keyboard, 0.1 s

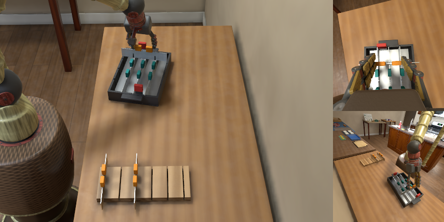R -96 988 1333, 8 90 44, 98 1 -19, 70. Camera 1121, 0 72 70, 100 1 0

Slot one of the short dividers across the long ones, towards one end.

> f5 x13
